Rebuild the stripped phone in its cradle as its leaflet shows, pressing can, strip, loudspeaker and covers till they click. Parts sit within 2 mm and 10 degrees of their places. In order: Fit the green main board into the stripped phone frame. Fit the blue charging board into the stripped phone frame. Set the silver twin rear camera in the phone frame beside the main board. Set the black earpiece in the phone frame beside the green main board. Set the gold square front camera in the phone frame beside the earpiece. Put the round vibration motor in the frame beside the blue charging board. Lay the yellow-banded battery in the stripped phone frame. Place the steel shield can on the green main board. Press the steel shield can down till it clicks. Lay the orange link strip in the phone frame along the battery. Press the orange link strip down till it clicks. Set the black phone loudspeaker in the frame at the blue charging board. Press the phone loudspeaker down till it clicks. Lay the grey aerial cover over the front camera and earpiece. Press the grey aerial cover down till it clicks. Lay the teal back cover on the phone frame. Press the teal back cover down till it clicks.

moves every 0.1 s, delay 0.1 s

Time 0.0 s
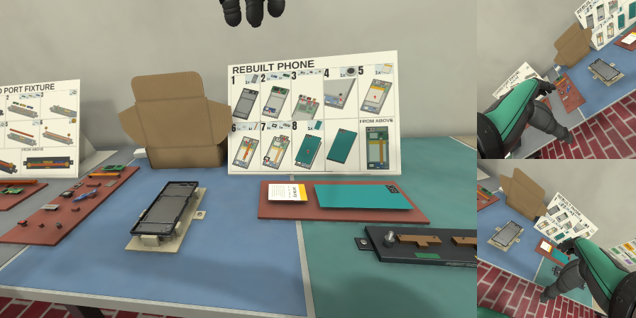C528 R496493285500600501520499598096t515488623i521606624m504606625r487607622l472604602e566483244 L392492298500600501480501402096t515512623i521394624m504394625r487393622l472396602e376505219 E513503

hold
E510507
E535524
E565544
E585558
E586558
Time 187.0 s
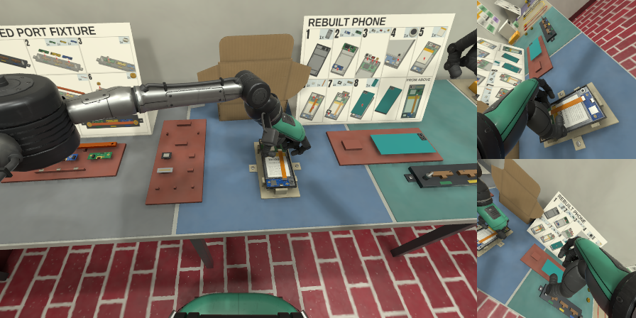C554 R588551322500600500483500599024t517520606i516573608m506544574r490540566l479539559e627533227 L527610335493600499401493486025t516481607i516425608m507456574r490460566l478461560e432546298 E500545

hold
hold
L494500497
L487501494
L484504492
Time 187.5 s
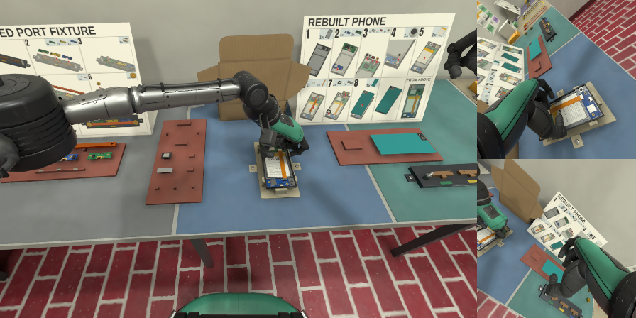C554 R588551322500600500483500599024t517520606i516573608m506544574r490540566l479539559e627533227 L525611335493600499401493486025t516481607i516425608m507456574r490460566l478461560e431546298 E500545

L484506493499500499500
L490508495
L496509498e497501499
L499508499
L500506500
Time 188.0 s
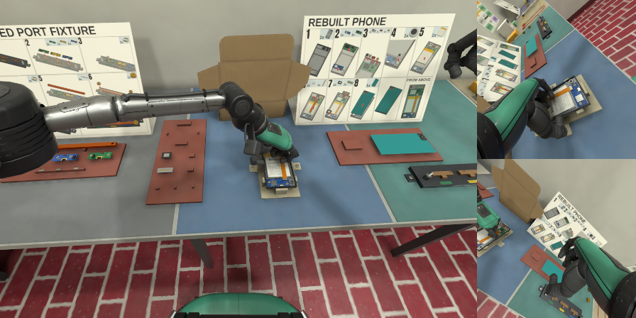C554 R588551322500600500483500599024t517520606i516573608m506544574r490540566l479539559e627533227 L520615332493600499401493486025t516481607i516425608m507456574r490460566l478461560e425547296 E500545

L500508500
L500510500
L499513500
L498515499i499499502
L497515499i499498504
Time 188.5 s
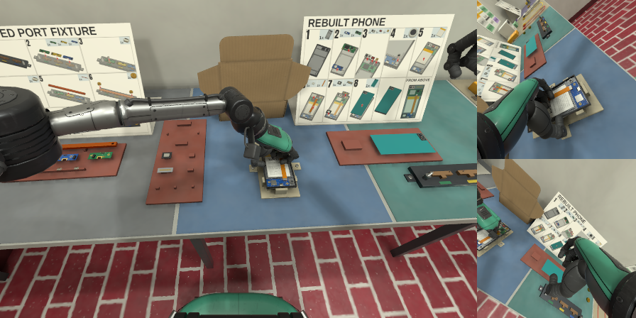C554 R588551322500600500483500599024t517520606i516573608m506544574r490540566l479539559e627533228 L521617333495600499401495486024t516480606i517427605m507456574r490460566l478461560e426549297 E500545

Li499497504
Li499497505
L498513499
L498506499i499496505
L497497499i499496506
L498487500i499496505
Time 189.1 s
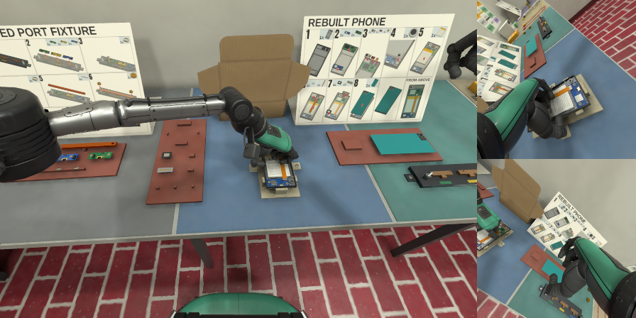C554 R588551322500600500483500599024t517520606i516573608m506544574r490540566l479539559e627533227 L520616333495600499401495486024t516481606i517427606m507456574r490460566l478461560e425549296 E500545

L499481500i499496503
L500485500i500500499
L500494499i500502498
L500499500i501502497
hold
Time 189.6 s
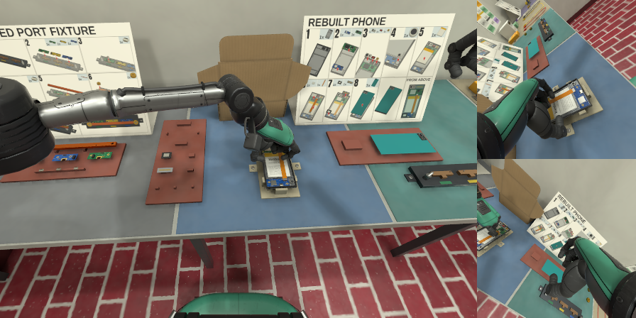C554 R588551322500600500483500599024t517520606i516573608m506544574r490540566l479539559e627533227 L520610332494600499401493486026t516481607i516425609m507456574r490460566l478461560e424546296 E500545

hold
hold
L492488501i500501500e492492499
L482478503500501500500t500498499i500503499m500500498r500499498l501500498e483487497
L466478505500502499500t500500499i500501500m499500500r500499500l501500500e471490492
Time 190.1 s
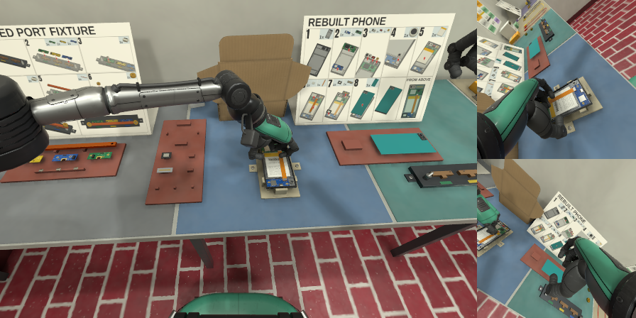C554 R588551322500600500483500599024t517520606i516573608m506544574r490540566l479539559e627533227 L517607333494600499401494486025t516481607i517426607m507456574r490460566l478461560e423545296 E500545

L451485507500502498500t500498500i500502500m500500499r500500499l500500499e461495485
L444491509500503498500t500499501i500500501m500500501r500500501l500500501e460499481
L442496509500503498500t500499500i500502500l500499500e462501478
L442499508500503498500m500500498r500500498l500499498e465502477
L441500508i500499500m500500501r500500501l500500501e469502477
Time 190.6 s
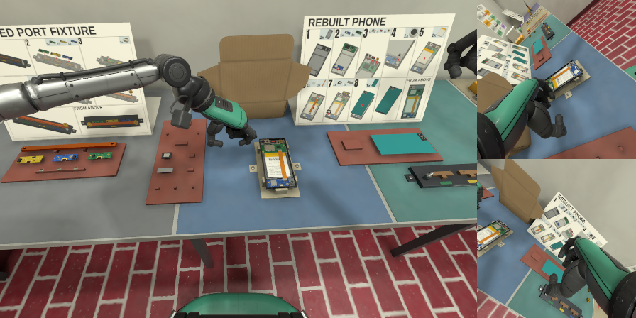C554 R588551322500600500483500599024t517520606i516573608m506544574r490540566l479539559e627533227 L490601337497600500400497491022t516479606i517428607m506456574r490460566l479461559e404542288 E500545

L442501509499502499500r500500501l500501501e474502478
L442502509500503499500e478501479
L443508509500503499500e482502481
L447514508500503498500e487505485
L460523506
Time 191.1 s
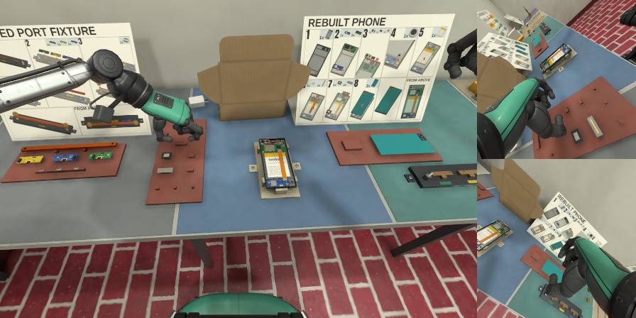C554 R588551322500600500483500599024t517520606i516573608m506544574r490540566l479539559e627533227 L459604342500600501400500496023t516479606i517427608m506456574r490460566l478461560e390543276 E500545

L473527504500501499500
L485525502500501500500
L492519501
L497511501
hold
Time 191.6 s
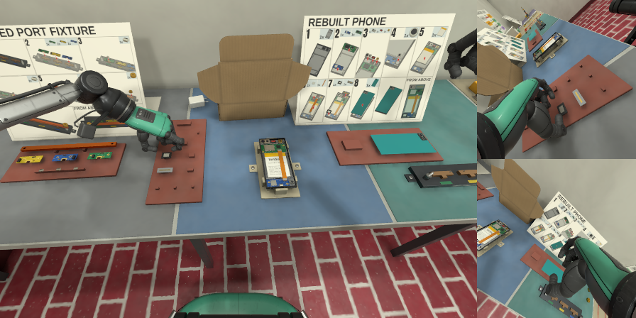C554 R588551322500600500483500599024t517520606i516573608m506544574r490540566l479539559e627533227 L448615343502600500400502498023t516479606i517427608m506456574r490460566l478461560e388548273 E500545

L500500500500500500500
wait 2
L500502500
L499504500499499500500
L500505500
L500505499500499500500
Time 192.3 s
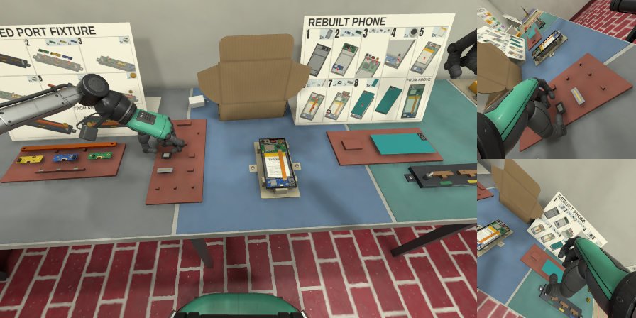C554 R588551322500600500483500599024t517520606i516573608m506544574r490540566l479539559e627533227 L447617344502600500400502497023t516479606i517427608m506456574r490460566l478461560e389549273 E500545

L500505499
L500505500
L500504500
L500503500
L500502500
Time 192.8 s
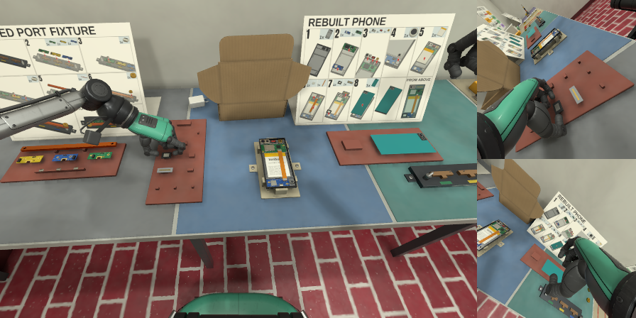C554 R588551322500600500483500599024t517520606i516573608m506544574r490540566l479539559e627533227 L448620343502600500400502497023t516479606i517427608m506456574r490460566l478461560e389550273 E500545

hold
hold
Lt500496500i500504500
Lt501495500i501505500
hold
Li501505500
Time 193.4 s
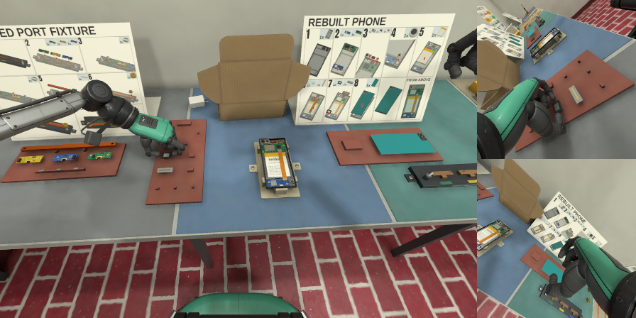C554 R588551322500600500483500599024t517520606i516573608m506544574r490540566l479539559e627533227 L448620343502600500400502496017t517475606i517431608m506456574r490460566l478461560e389550273 E500545

Li500505500
Lt500499500i500505500
Lt500498500i500505500
Lt500501500i500501500
Lt500499499i500502499m500500498r500500498l500500499
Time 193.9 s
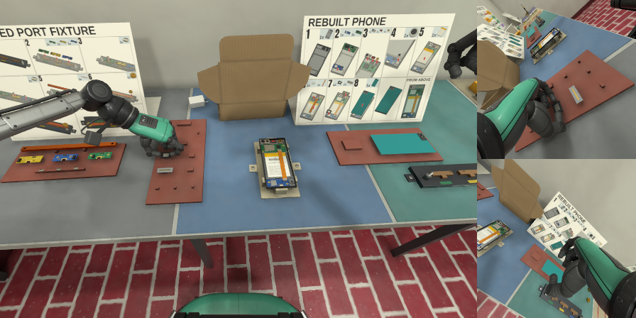C554 R588551322500600500483500599024t517520606i516573608m506544574r490540566l479539559e627533227 L448620344502600500400502496013t517474606i518436608m506456574r490460566l478461560e389550273 E500545

Lm500500497r500500497l501500497
Lt500497500i500503499m500500497
Lm500500497r500500497
L500499500m500500497l500499498
L500498500t500498499r500499498
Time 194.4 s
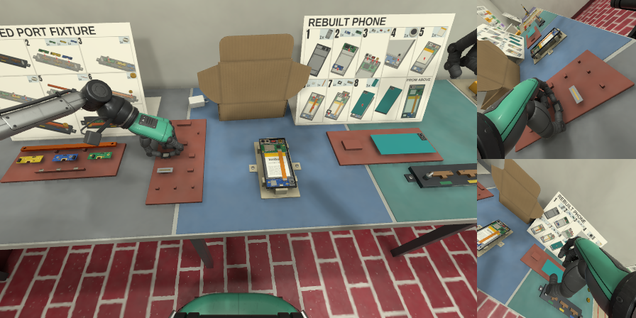C554 R588551322500600500483500599024t517520606i516573608m506544574r490540566l479539559e627533227 L448620344502600500400502496013t517473607i517436608m506456571r490460563l479461557e389550274 E500545

L500496500
L500494500
L500494499
L500494499
L500496500
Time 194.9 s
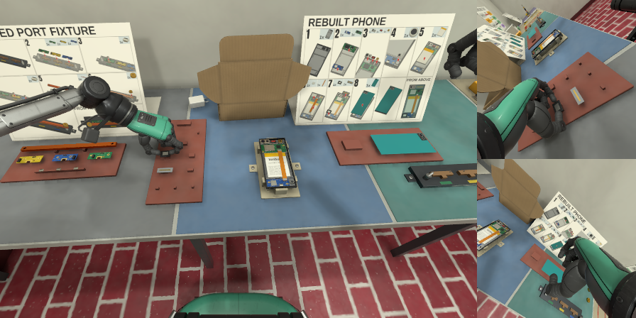C554 R588551322500600500483500599024t517520606i516573608m506544574r490540566l479539559e627533227 L448617343502600500400502496012t518473607i517436608m506456569r490459561l479460556e389549273 E500545

hold
hold
L504487500
L511474499e498488502
L524466498e501485506
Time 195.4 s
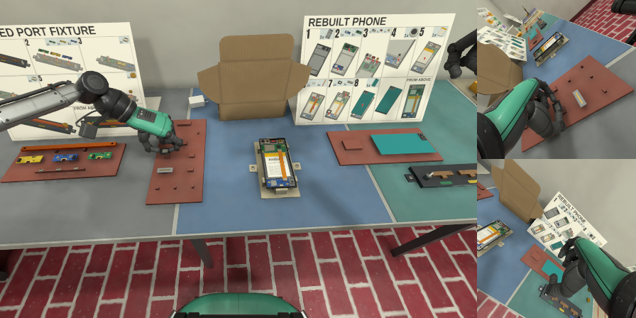C554 R588551322500600500483500599024t517520606i516573608m506544574r490540566l479539559e627533227 L449613343502600500400502496012t518473607i517436608m506456569r490459561l479460556e388548273 E500545

L537467497500501501500
L548477497
L554489496500501500500
L556496496500501500500e523499522
L556498496e527498523
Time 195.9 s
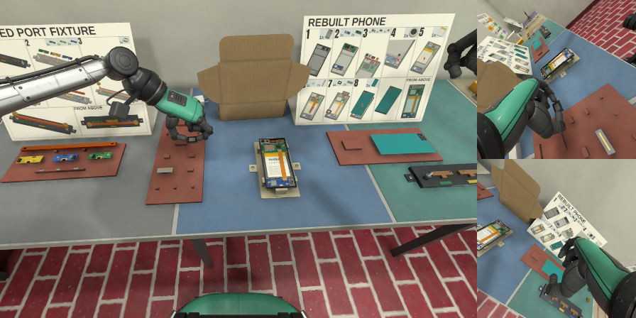C554 R588551322500600500483500599024t517520606i516573608m506544574r490540566l479539559e627533227 L476601341500600500400500498012t518473607i517436608m506456569r490459561l479460556e396544282 E500545

L556500496501501500500e530501522
L555499496501501500500e531500520
L548500496e529500517
L540499497e525500513
L529500497501501500500
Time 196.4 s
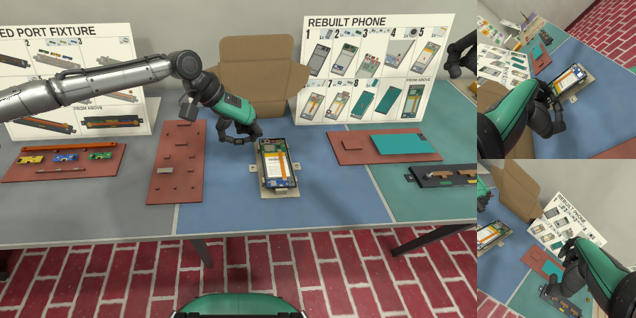C554 R588551322500600500483500599024t517520606i516573608m506544574r490540566l479539559e627533227 L501601340500600500400500499012t518473607i517435608m506456569r490459561l479460556e410544291 E500545

L520500498
L511499499
hold
hold
hold
hold
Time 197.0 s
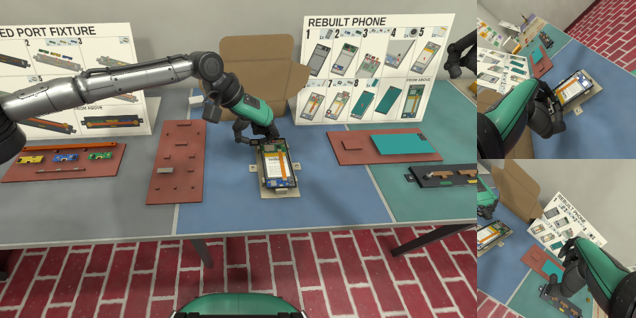C554 R588551322500600500483500599024t517520606i516573608m506544574r490540566l479539559e627533227 L509601339500600501400500500012t518473607i517435608m506456569r490459561l479460556e417544294 E500545

hold
L499501500
hold
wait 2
B497498500
B489493500
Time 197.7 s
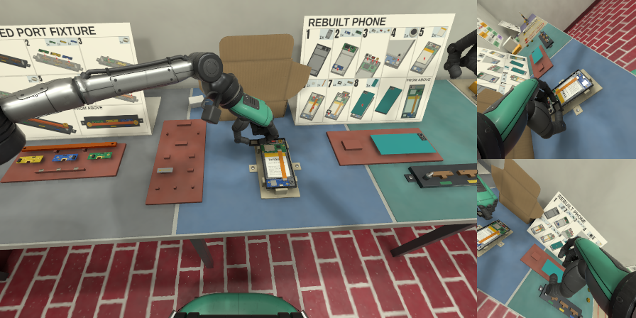C554 R588551322500600500483500599024t517520606i516573608m506544574r490540566l479539559e627533227 L508602339500600501400500500012t518473607i517435608m506456569r490459561l479460556e416544294 E500545

B478487500
B469482499
B466480499
B469481499
B476485500
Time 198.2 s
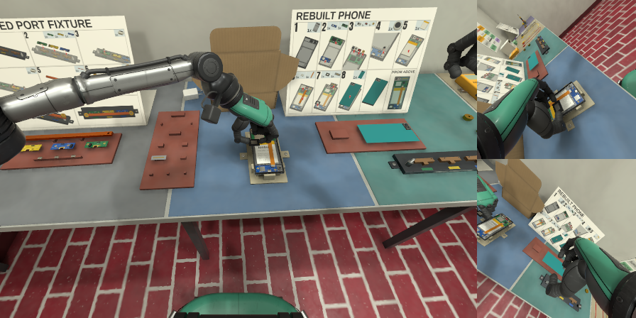C554 R588551322500600500483500599024t517520606i516573608m506544574r490540566l479539559e626533228 L508601339500600501400500500012t518473607i517435608m506456569r490459561l479460556e416544295 E500545

B487492500
hold
hold
Lt499498498i501504498m500500499l500500499
hold
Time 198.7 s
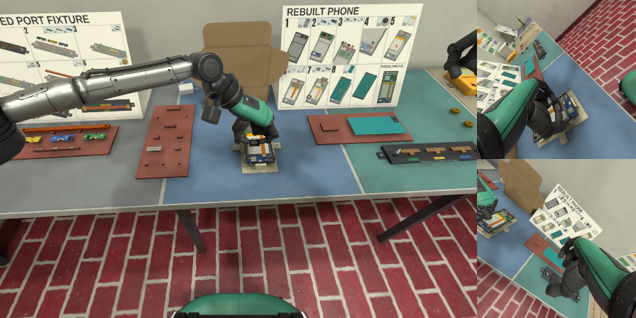C554 R588551322500600500483500599024t517520606i516573608m506544574r490540566l479539559e627533227 L509602339500600501400500500012t518473607i517435608m506456569r490459561l479460556e417544294 E500545

hold
hold
hold
L499501501
L499508499
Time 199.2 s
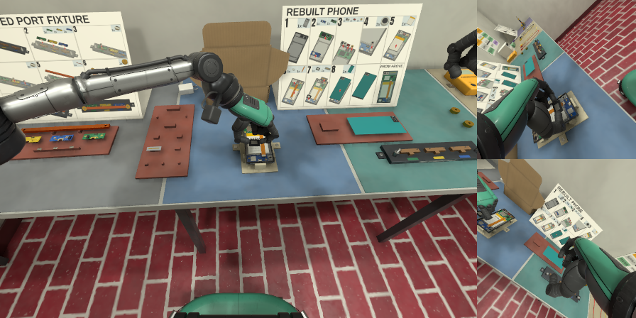C554 R588551322500600500483500599024t517520606i516573608m506544574r490540566l479539559e627533227 L508602339500600501400500500012t517473607i518435608m507456568r490459561l479460555e416544294 E500545

L499515498
L499520499
L499521499
L499517499
L499512500500499500500
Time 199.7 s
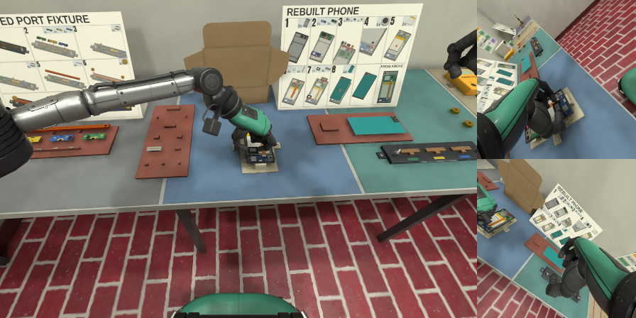C554 R588551322500600500483500599024t517520606i516573608m506544574r490540566l479539559e627533227 L508610339500600501400500500012t517473607i518435608m507456568r490459561l479460555e417548293 E500545

L500506500
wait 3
L500500500
hold
L500502499500499500500
L501504498
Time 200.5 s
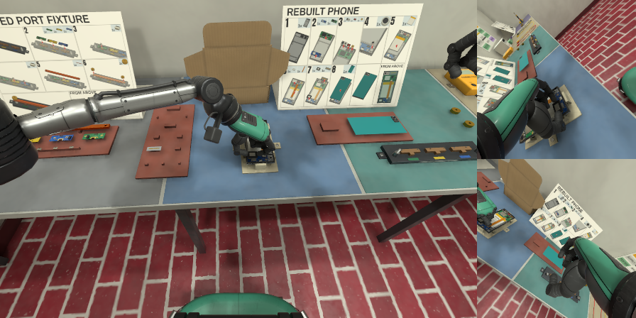C554 R588551322500600500483500599024t517520606i516573608m506544574r490540566l479539559e627533227 L508613339500600501400500499012t517473607i518435608m507456568r490459561l479460555e417550293 E500545

L500504498500499501500
L500503499
L500503500
L500503500
L500503500
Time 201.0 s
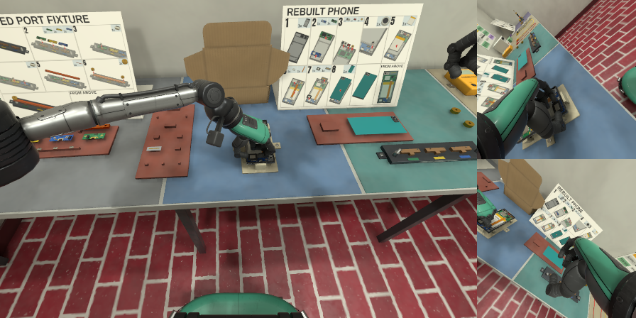C554 R588551322500600500483500599024t517520606i516573608m506544574r490540566l479539559e627533227 L508616338499600501400499498012t517473607i518435608m507456568r490459561l479460555e417551293 E500545

L500503500
L500504500
L500504500
L500499500
hold
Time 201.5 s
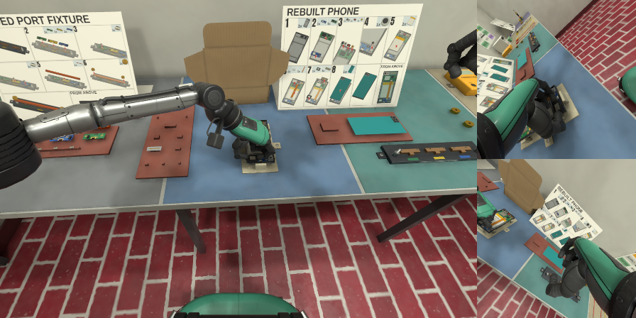C554 R588551322500600500483500599024t517520606i516573608m506544574r490540566l479539559e627533227 L508617339499600501400499498012t517473606i518435608m507456568r490459561l479460555e418551293 E500545

hold
hold
hold
L500500500
hold
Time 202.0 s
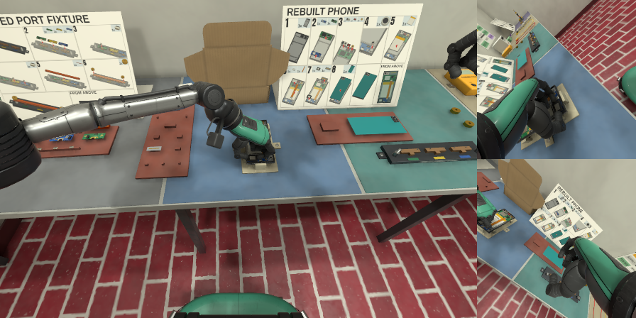C554 R588551322500600500483500599024t517520606i516573608m506544574r490540566l479539559e627533227 L508616338499600501400499498012t517473607i518435608m507456568r490459561l479460555e418551293 E500545

L500499500
hold
hold
Lt499499499i500502499
Lt499500500i500501500
Lt500501500i500499500
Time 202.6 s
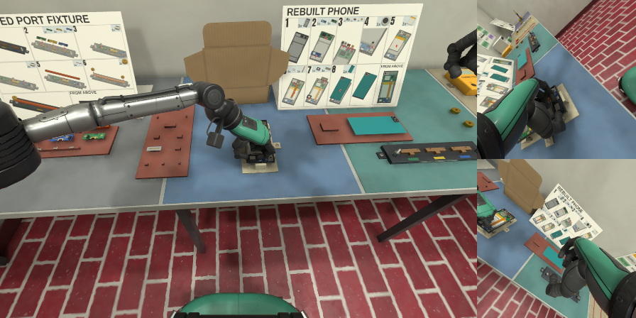C554 R588551322500600500483500599024t517520606i516573608m506544574r490540566l479539559e627533227 L508616338499600501400499498012t517473606i518435608m507456568r490459561l479460555e418551293 E500545

Lt500502500i500498500
Lt500503500i500497500
Lt499505500i499493500m500500503r500500502l500500502
Lm500500504r500501503
Lm500500505
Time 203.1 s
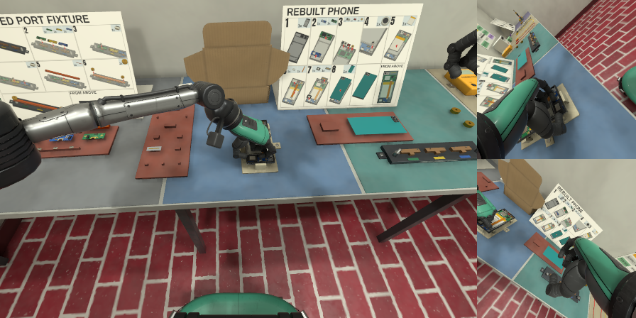C554 R588551322500600500483500599024t517520606i516573608m506544574r490540566l479539559e627533227 L508616338499600501400499498019t517477607i517430608m507456569r490459562l478460556e418551293 E500545

Lr500500502l500500502
Li500500499m500500502r500500502
L500498500l500500502
L500493500
L500489502l501501501
